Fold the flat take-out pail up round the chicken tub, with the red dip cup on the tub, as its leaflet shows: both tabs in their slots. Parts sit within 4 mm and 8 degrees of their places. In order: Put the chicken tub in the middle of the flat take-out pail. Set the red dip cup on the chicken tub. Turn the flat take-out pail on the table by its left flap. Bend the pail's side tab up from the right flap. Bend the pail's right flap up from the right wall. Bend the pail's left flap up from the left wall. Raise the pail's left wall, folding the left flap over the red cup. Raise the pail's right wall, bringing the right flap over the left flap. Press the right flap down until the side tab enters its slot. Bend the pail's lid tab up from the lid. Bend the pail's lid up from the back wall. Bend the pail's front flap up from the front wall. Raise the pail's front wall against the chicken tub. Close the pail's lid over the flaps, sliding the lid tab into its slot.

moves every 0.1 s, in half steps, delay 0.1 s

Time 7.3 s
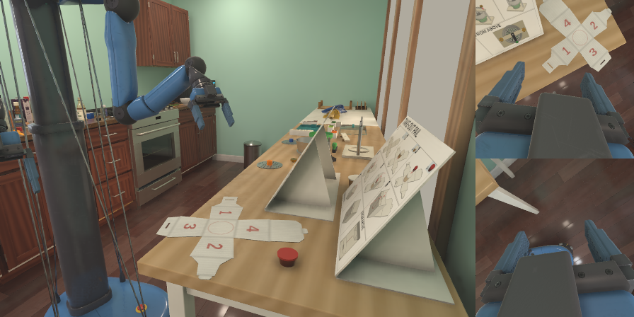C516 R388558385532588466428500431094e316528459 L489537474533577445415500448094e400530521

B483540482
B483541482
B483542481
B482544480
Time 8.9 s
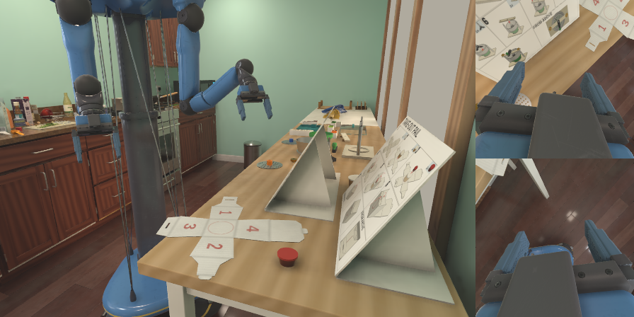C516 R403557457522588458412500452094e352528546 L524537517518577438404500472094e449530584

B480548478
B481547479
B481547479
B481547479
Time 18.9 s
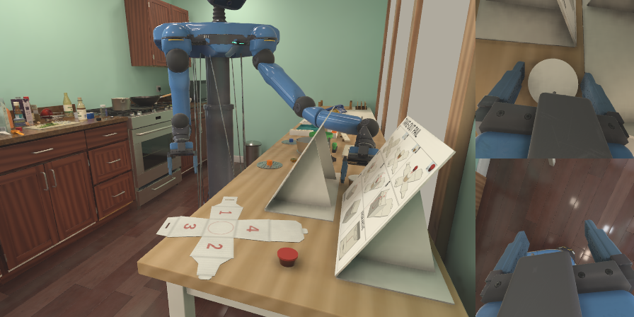C516 R446598536508588454402500482094e428568639 L605588476466568435412500547094e580534579

hold
hold
hold
L500498500500500500496
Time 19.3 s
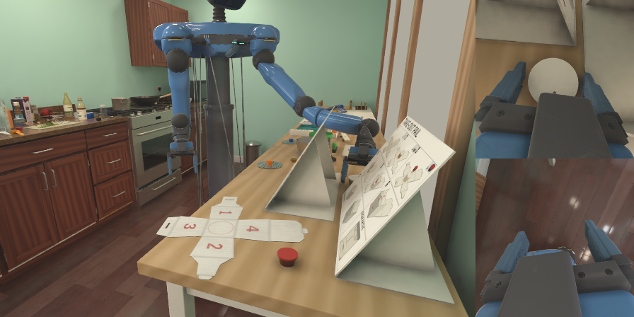C516 R446598536508588454402500482094e428568639 L605588476465568436412500547090e580533578

L500498500500500500496
L500498500500498500496
L500500500500498500496
L500500500500500500496
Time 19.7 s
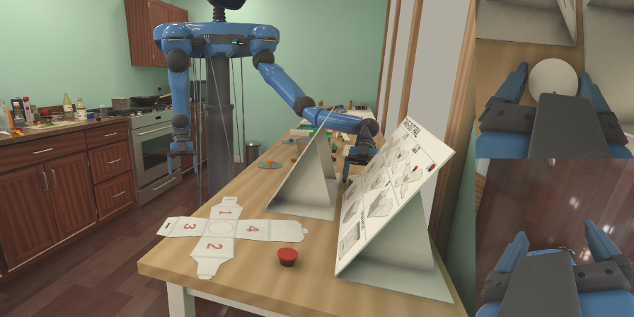C516 R446598536508588454402500482094e428568639 L605588476466568435412500547082e580534578

L500500500500502500496
L500500500500500500496
L500500500500500500496
L499500503500500500496
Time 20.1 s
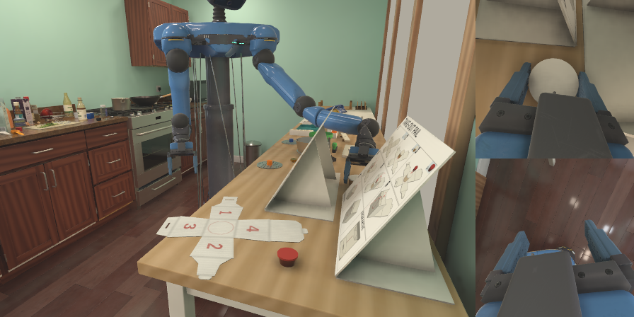C516 R446598536508588454402500482094e428568639 L605588476466568435412500547074e580533578

L501498502500500500496
L500498500500500500496
hold
L500498500500500500496
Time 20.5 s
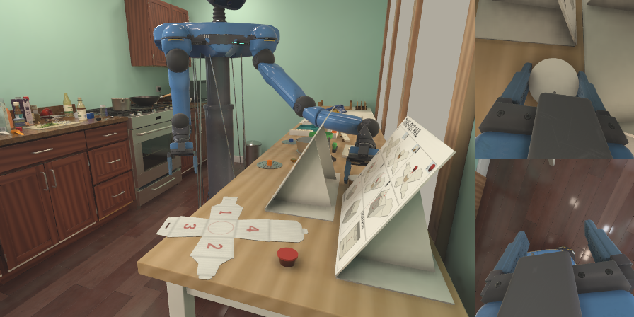C516 R446598536508588454402500482094e428568639 L605588476465568436412500547072e580533578

hold
hold
hold
hold
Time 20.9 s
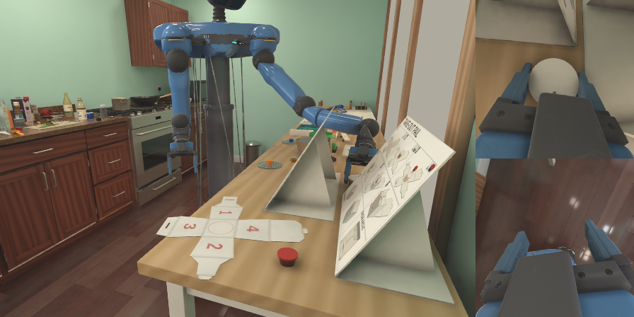C516 R446598536508588454402500482094e428568639 L605588476465568436412500547072e580533578

L501496502
hold
hold
hold
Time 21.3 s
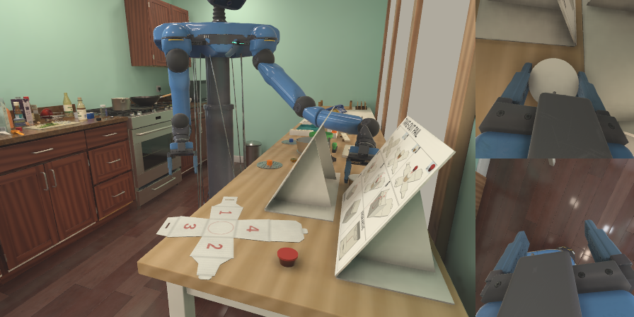C516 R446598536508588454402500482094e428568639 L605588476465568436412500547072e580534578

R499496503 L500496500
R499488503e500490500 L500488500e500492500
R500478500e500478500 L500476500e500478500
R500468500e500466500 L501464502e500466500
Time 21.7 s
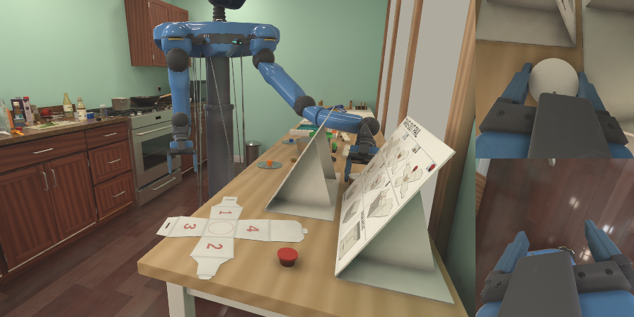C516 R446596536508588454402500482094e428567639 L605586476465568436412500547072e580533579

R500458500e499460498 L501456502e499464503
R500450500e501460496 L501448502e499464503
R500454500e499460498 L498452501e499464503
R499458503e500460500 L498458501e498462501
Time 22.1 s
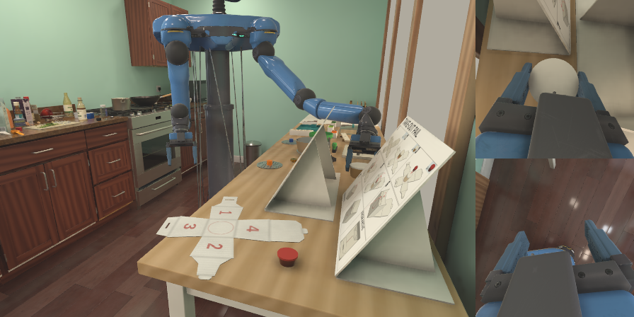C516 R446586536508588453402500482094e428559639 L605575476466568436412500547072e580525579

R499462503e501460502 L498462501e500462500
R500462500e500460500 L500460500e500460500
R500460500e500460500 L501458502e500460500
R500458500e500460500 L501458502e501460502
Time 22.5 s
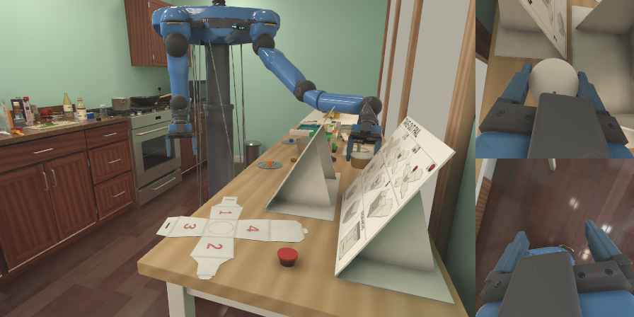C516 R446577536508588454402500482094e428550639 L605567476465568436412500547072e580516579

R500458500e500460500 L500458500e500460500
R500462500e500460500 L500462500e500460500
R500464500e501460502 L500462500e500462500
R499462503e501460502 L500460500e500462500
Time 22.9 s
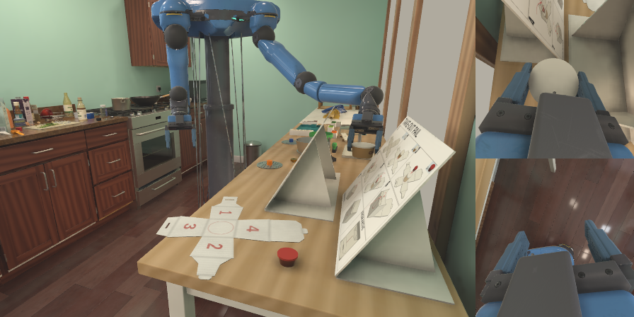C516 R446568536508588454402500482094e428541639 L605558476465568436412500547072e580507579

R499460503e500460500 L500458500e500462500
R500462500e500462500 L499462503e500462500
R500462500e500460500 L501462502e500462500
R500462500e500460500 L500460500e500462500
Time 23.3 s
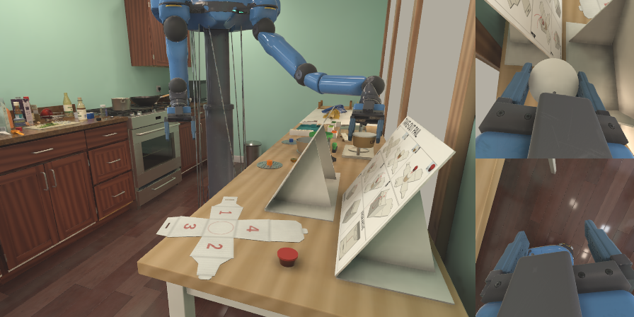C516 R446560536508588454402500482094e428533639 L605549476465568436412500547072e580499579

R500462500e500460500 L500462500e500460500
R500470500e499460504 L498470501e500458500
R498482501e499470504 L500480500e502470499
Re501488502 Le500488500
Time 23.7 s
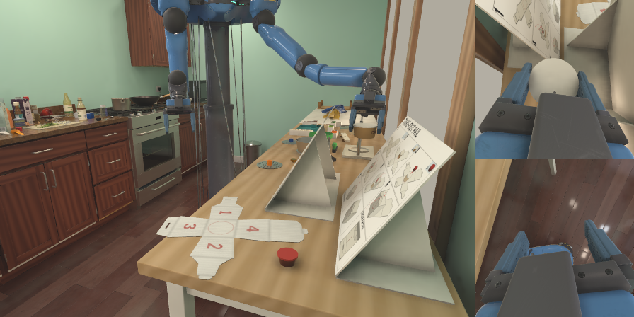C516 R446552536508588454402500482094e428524639 L605542476465568436412500547072e580489579

hold
hold
hold
hold
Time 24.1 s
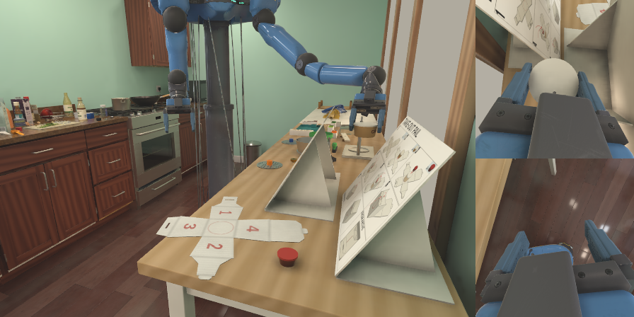C516 R446552536508588454402500482094e428522639 L605542476465568436412500547072e580488578

R501498502 L518496545500498500500
L533494588500496500500
L539496605498496501500
L539494605498496501500
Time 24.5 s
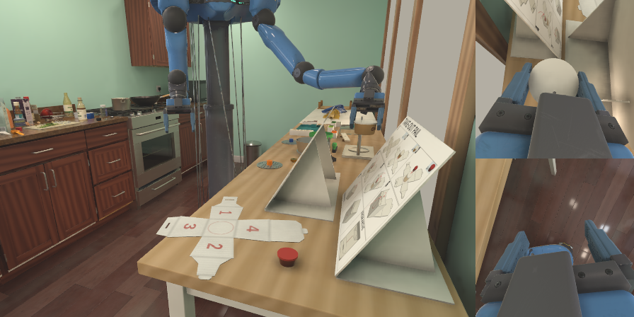C516 R446552536508588454402500482094e428523639 L610541488467569435411500545072e579496587

L540496603500496500500
L538496601500496500500
L529496602501496502500
L515498602501494502500
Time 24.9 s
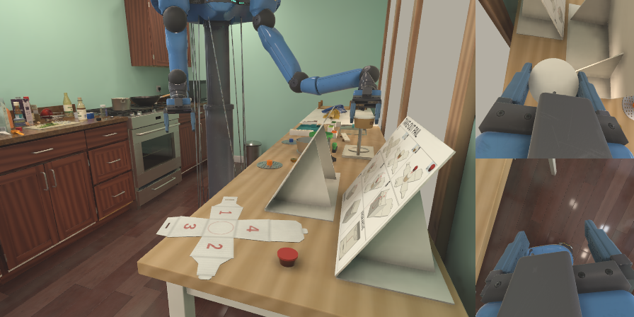C516 R446552537508588454402500482094e428522640 L619540511470568433409501542072e577507602

L487500600500494500500
R503500495500500500497 L457504593500494500500
R520512464500496500500 L429506576500494500500
R541524431500494500493 L409506557500496500500
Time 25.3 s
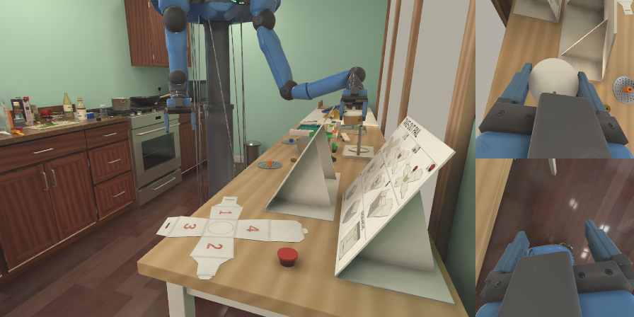C516 R447552535508588454402500482094e428523639 L614541532474568432407501537072e568517616

R551530415502494499500 L401508545501496502500
R553532415502492499497 L401510539501496502500
R555530414500492500500 L399512539501496502500
R554528418500494500497 L399510539499496503500
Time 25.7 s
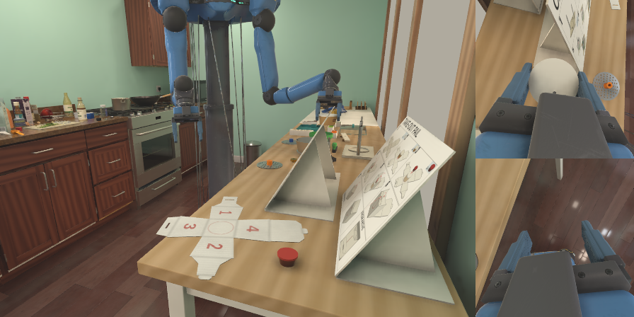C516 R458560516511589455403500476084e431525621 L592543542476569431406501533072e549524630

R552528419500494500500 L398512536498496501500
R552528419500492500496 L398520529
R552528417500492500500 L398528515500498500505
R551530415500492500497 L400534502
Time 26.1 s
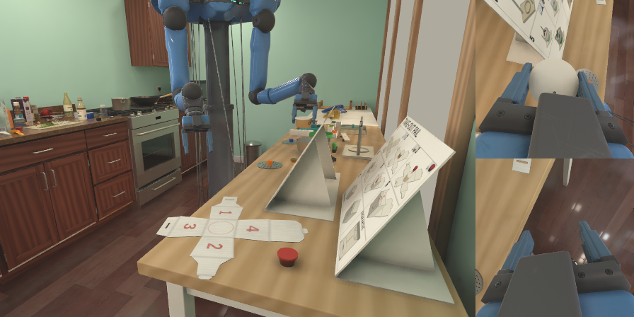C516 R470566498513589456404500471077e437523601 L570547550478568430405501530072e531524645

R553530415500492500500 L403542492499498503500
R549528422500494500500 L407548485
R530516455 L408550480
L409548478
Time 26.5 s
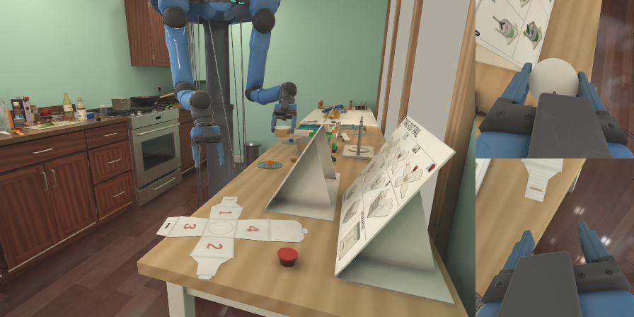C516 R481573480515589457406500467074e445516582 L548557547479568430404500529072e527522660

R501498502 L407548478500500500500
L414546478
L447528485
hold
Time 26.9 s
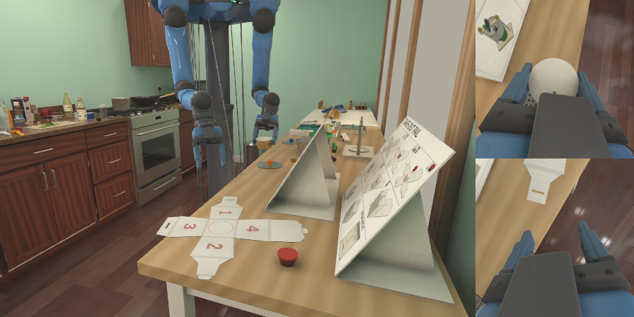C516 R482573480515589457406500467074e446515580 L529567542479568430404500529072e535521663

L499500498
hold
hold
B502497502
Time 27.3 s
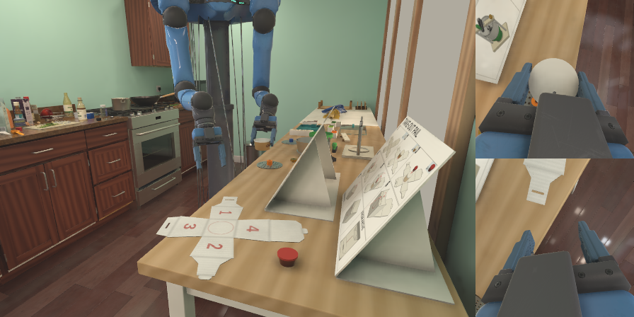C516 R482573480515589457406500467074e446515580 L529568542479568430404500529072e536522663

B505492506
B508486511
B511481515
B515476519
